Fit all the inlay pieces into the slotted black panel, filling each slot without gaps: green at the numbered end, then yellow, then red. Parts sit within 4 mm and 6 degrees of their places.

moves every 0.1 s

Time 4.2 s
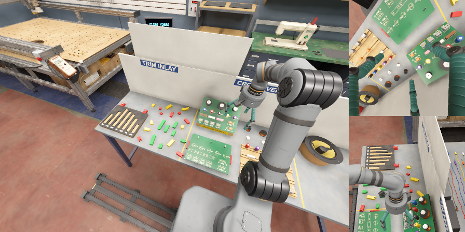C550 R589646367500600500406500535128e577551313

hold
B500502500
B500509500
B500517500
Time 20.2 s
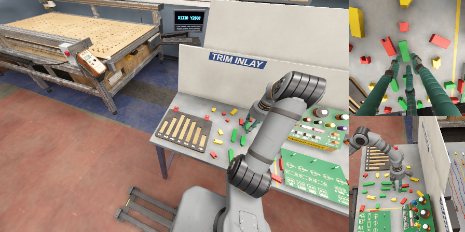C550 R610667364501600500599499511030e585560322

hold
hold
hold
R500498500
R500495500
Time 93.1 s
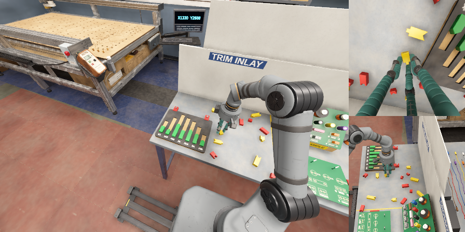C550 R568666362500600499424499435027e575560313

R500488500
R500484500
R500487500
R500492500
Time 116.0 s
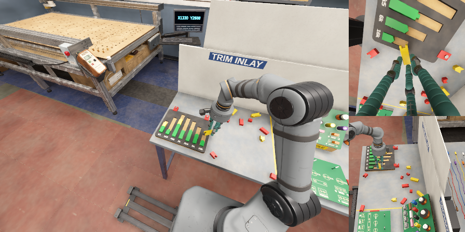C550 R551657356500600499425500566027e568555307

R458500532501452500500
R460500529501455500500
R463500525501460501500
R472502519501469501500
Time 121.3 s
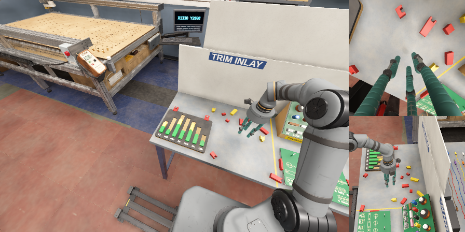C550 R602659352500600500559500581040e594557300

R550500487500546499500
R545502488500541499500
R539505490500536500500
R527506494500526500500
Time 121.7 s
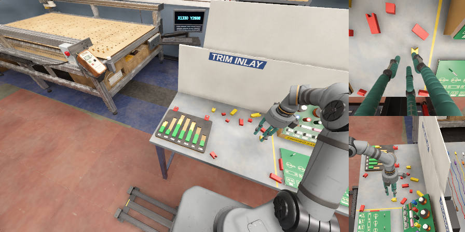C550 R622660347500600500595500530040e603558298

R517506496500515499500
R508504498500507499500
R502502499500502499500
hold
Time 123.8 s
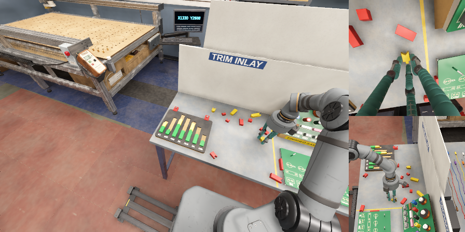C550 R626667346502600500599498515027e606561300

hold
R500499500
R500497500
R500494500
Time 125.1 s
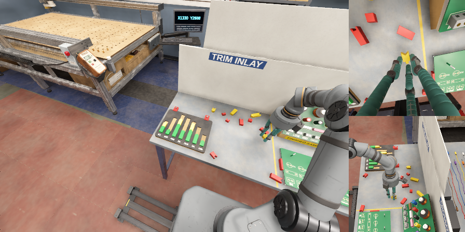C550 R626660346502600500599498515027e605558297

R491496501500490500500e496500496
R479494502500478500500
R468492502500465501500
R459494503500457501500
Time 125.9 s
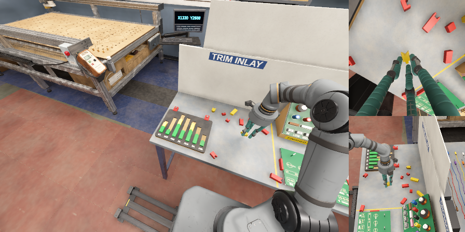C550 R597657349501600501534499594027e591554297

R451500509500450501500
R451500509500451501500
R450500510500451500500
R448500511500450500500
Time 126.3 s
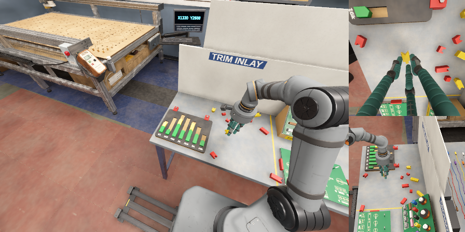C550 R575657353500600501459499591027e581554301

R447500511500450501500
R446500510500451501500e474507514
R446500509500452501500e473508514
R449500508500454500500e472506513
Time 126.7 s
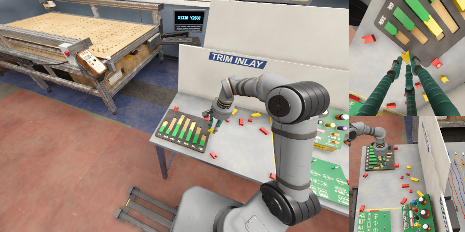C550 R551657358499600500408499538027e569556307

R454500507500459500500e474506512
R465502505500470501500
R477504503500480501500
R489505501500489501500
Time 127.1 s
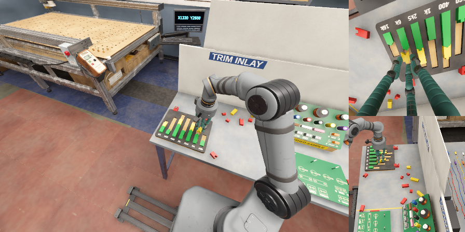C550 R536658360499600499400499491027e559558312

R496506501
R499505500500499500500
R500503500
hold
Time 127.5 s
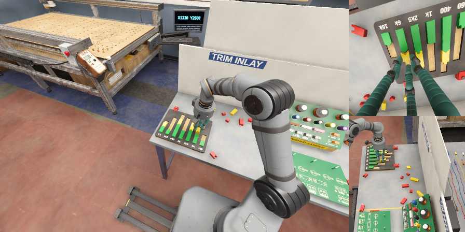C550 R534660360499600499401499487027e558559313

hold
hold
R501500500500499500500
R501501500
R500503500
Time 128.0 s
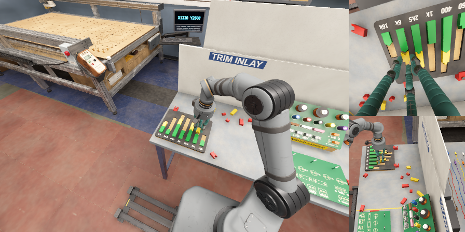C550 R535660360499600499401499486027e558559313

R500505500
R500507500
R500509500
R500508500
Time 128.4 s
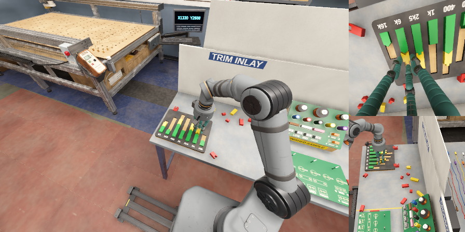C550 R534663360499600499401499486027e558561314

R500507500
R500504499
R499502499
R499500499
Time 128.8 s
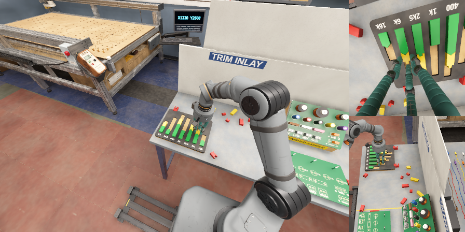C550 R534665360499600499401499486027e558561314

R499500499
hold
hold
R500500499500499500510
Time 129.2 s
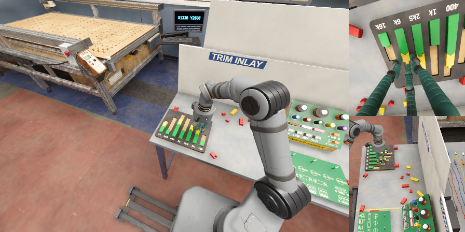C550 R534665359499600499401499486027e558561314

R500500499500499500505
hold
hold
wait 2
R500496500
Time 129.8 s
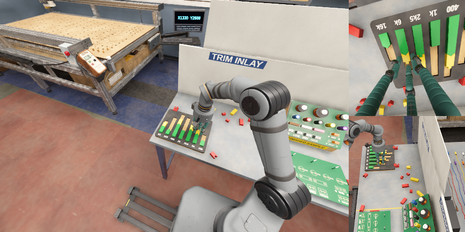C550 R534665359499600499401499485032e558561314

R500491500
R500486500
R502484501500501500500
R509488506500502500500
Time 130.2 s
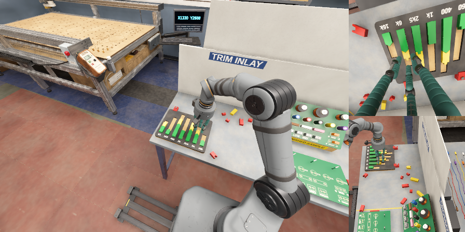C550 R535659360499600500401499486032e559559312

R519493512501503499508
R530498519501505498500
R538500524502507498500
R542500526502508498500
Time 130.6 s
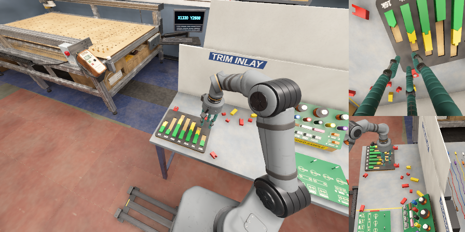C550 R549658369501600502400501494040e564560315

R544500527503507498500
R543500528503507498500
R543500528503508498500
R543500527503508498500
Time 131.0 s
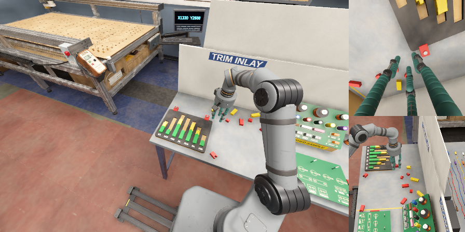C550 R568658381504600505400504506040e571563321

R543500527504507497500
R543500528504507497500
R542500528503507498500
R543500527503508498500
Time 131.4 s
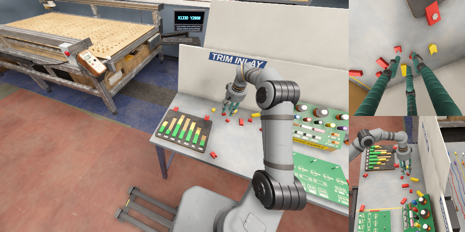C550 R587658393508599508402506517040e579569328

R541501526504507498500
R536502523504506498500
R530504520503505498500
R520506514502504499500
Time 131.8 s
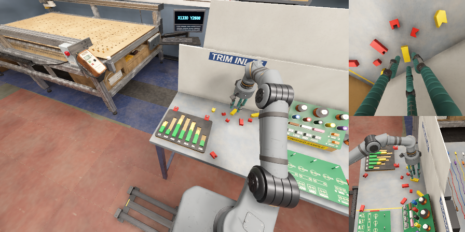C550 R602659402510599511404507527040e585577336

R512506509502502499500
R506503504
R502501501
R500501500
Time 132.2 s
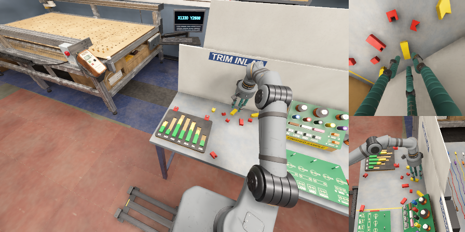C550 R604661404511599512404507528040e586580337

hold
hold
hold
R499501501500501500500
R499504501
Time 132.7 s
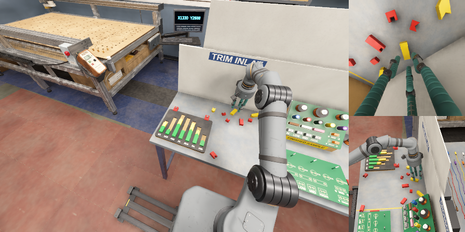C550 R604661404511599512404507528040e586580337

R499508501
R500510500500501500500
R500510500
R500509500
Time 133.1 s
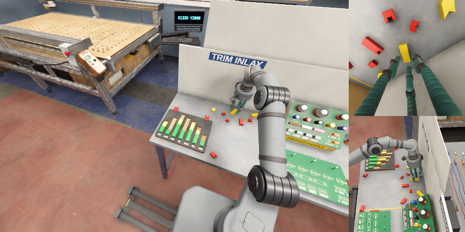C550 R604665404511599512405507529040e586582338

R500506500
R500503500
R500501500
hold
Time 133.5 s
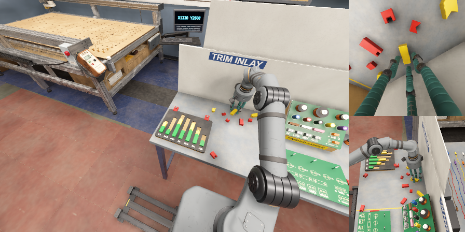C550 R604667404511599512405507529040e586582338

R500500500500500500484
hold
hold
hold
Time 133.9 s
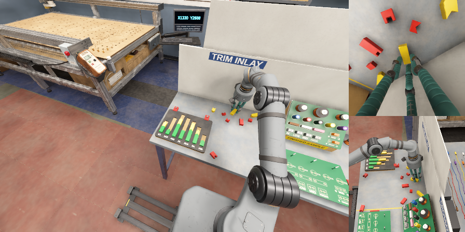C550 R604667404511599512405507529027e586582338

hold
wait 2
R500497500
R500493500
R500488500
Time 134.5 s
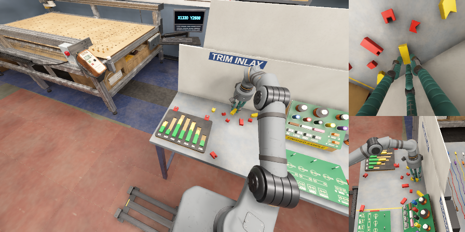C550 R604665404511599512405507529027e586582338

R500484500
R500487500
R500492500
R500497500
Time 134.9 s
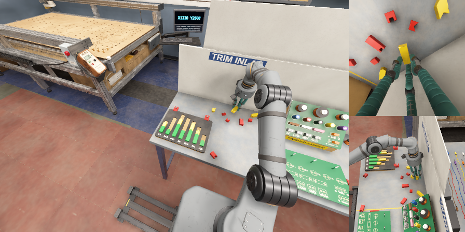C550 R604660404511599512405507529027e586580337

R500499500
hold
hold
R497498499500499500500
R491496496e498496495
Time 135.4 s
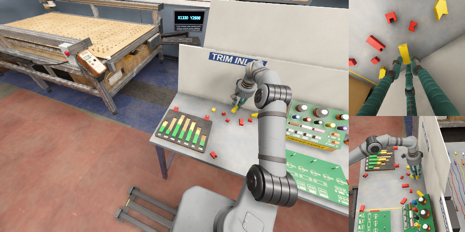C550 R603659404511599512404507528027e585579337

R478493492500497500500
R466491487500495500500
R457493484499494500500
R453497483499494500500
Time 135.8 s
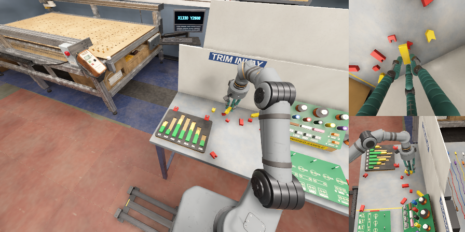C550 R587656398511599513403508521027e580572331

R452499482499494501500
R451500482499494501500
R451500482499493501500
R450500482499493500500
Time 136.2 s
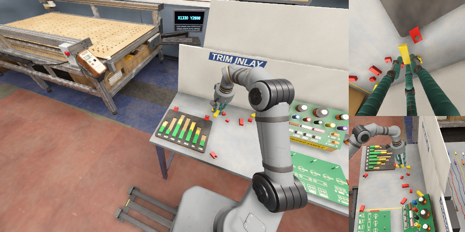C550 R566656390509599514401508511027e570566325

R451500482499494500500
R451500482500493501500
R452500482499493501500e480497490
R452500481499494501500e480499490
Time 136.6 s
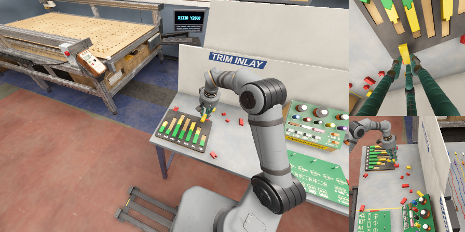C550 R544656382508599514400508501027e560563320

R451500482499494501500
R452500482500493501500
R456500484500494500500
R462501486499495500500
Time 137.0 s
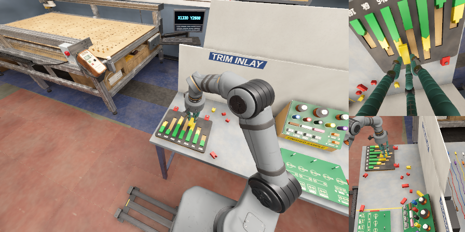C550 R524656374506599515401508492027e550562317

R471503489499496501500
R481504493500497501500
R490505497
R497506499
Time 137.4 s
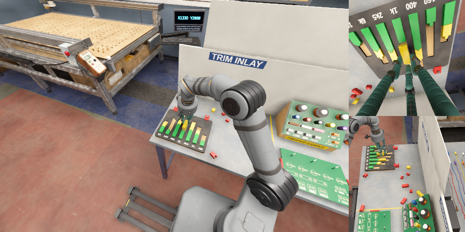C550 R516658372505599515401507489027e545563316

R500505500
hold
hold
R500500500
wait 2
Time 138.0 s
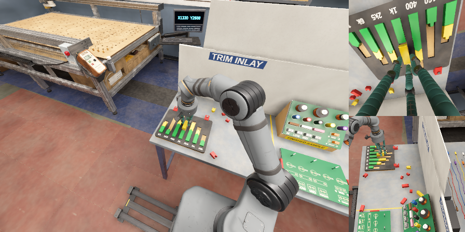C550 R517659371505599515401507489027e545563316

R500501500
R500501500500499500500
R500503500
R500505500
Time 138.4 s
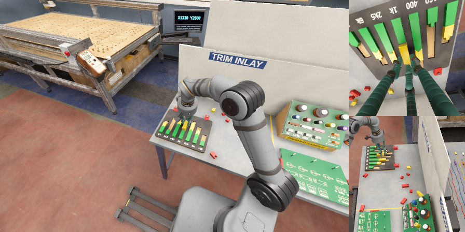C550 R517660372505599515401507488027e545563317

R500508500
R500509500
R500508500
R500506500
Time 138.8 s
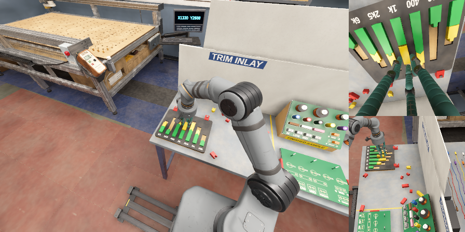C550 R517664372505599515401507488027e544565317

R499504499
R499502499
R499501499
R500500499
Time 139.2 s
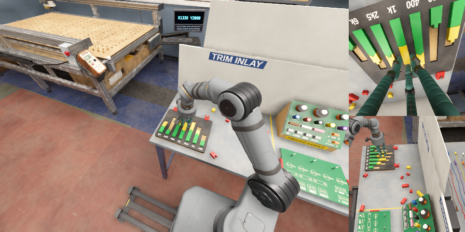C550 R516665371505599515401507488027e544565317

hold
hold
R500500499500500500505
hold
hold
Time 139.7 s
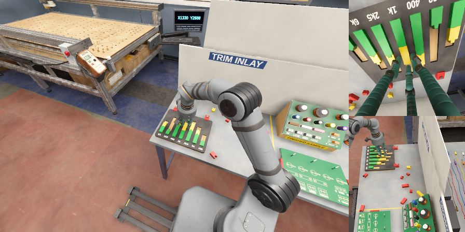C550 R516665371505599515401507488032e544565317

hold
hold
hold
R500496500
R500492500
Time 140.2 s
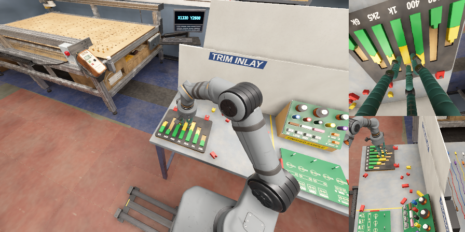C550 R516663371505599515401507488032e544565317

R500487500
R501485501500503500500
R506489504500512501500
R512495508500522503504
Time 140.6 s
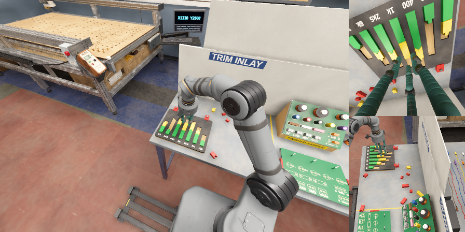C550 R518658372505599514400505500032e545563316

R519499513500534505500
R524500516500543507500
R526500517500547507500
R526500517500549506500
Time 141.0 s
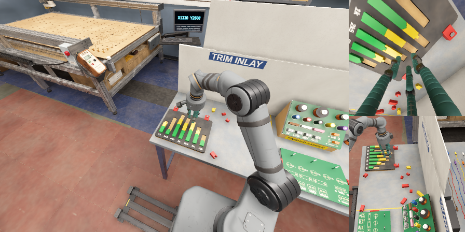C550 R528658379504599511421497562036e550565321

R526500517500549506500
R526501517500549506500e515510512
R527500517500549505500e514511513
R527500517500549504500e512510514
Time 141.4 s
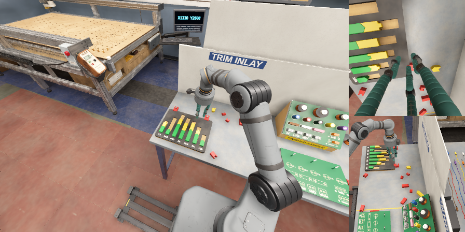C550 R540658387503600507486493599036e556569327

R525500517500549504500e512510513
R525500517499549503500
R527500517499549503500
R526501517499548503500
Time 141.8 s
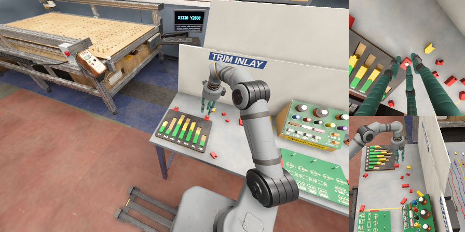C550 R552658394501600504558496582036e562573333

R526500517499548502500
R525500516499547501500
R522503515499542501500
R518505513499535501500
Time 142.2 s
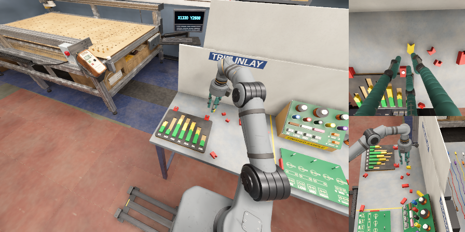C550 R562659401500600501596500527036e566579341

R513506509500525500500
R508506505500515499500
R504504502500507499500
hold
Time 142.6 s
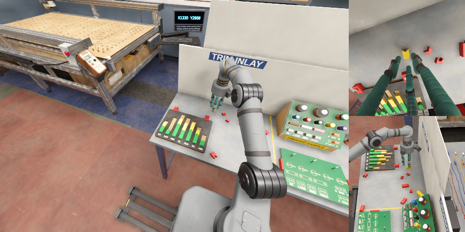C550 R565661403501600500600499507036e567583344

hold
R500500500500500500500
hold
hold
R500502500
